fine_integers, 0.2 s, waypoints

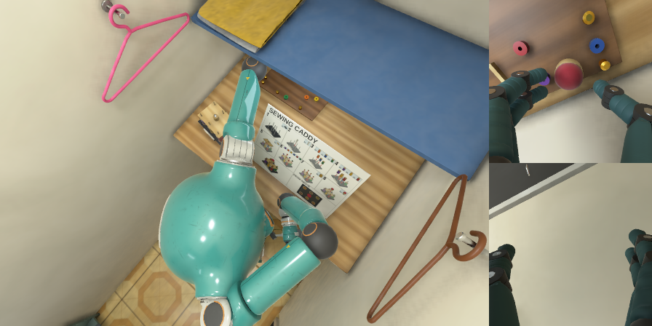R 267 -113 109, 17 -99 -1, 35 7 -93, 126, tips 0 -75 146, 12 74 147, -12 74 147. L 233 821 79, 1 0 -100, -43 90 -1, 53, tips 0 35 145, 12 -34 147, -12 -34 146. Base. Camera 203 -22 1073, -15 28 -95, 99 10 -13
26672,-11297,10898,1972,19958,-19085,12610,0,-7490,14558,1152,7365,14673,-1151,7365,14673,23302,82095,7938,-6951,30573,-78,5269,0,3541,14538,1151,-3432,14677,-1152,-3444,14644,0,0,0

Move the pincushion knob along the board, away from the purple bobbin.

26662,-11270,10887,1987,19964,-19015,12610,0,-7487,14560,1151,7360,14675,-1152,7360,14675,23283,82088,7892,-6956,30568,-34,5259,0,3485,14528,1151,-3443,14671,-1152,-3455,14637,-6,6,-2
